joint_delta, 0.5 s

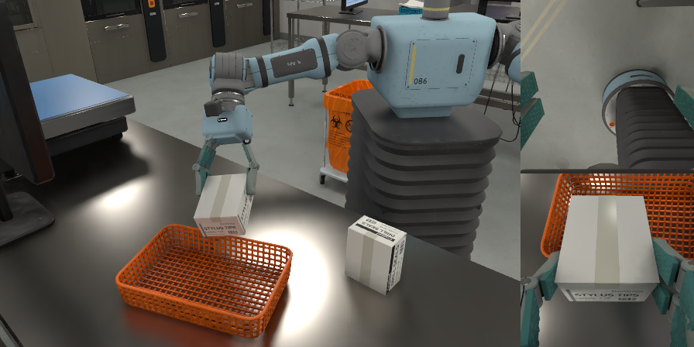R joints 20 79 96 -106 70 24, 463 -510 136, 66 -4 -75, -24 -96 -16, 77. L joints 65 0 45 0 -110 0, 552 211 1, 0 0 -100, 0 -100 0, 120. Torso joints 306. Camera 1149 -455 529, -88 1 -47, 3 100 -3

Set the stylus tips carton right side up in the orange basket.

R615216432181454358492 L498500506500496500500
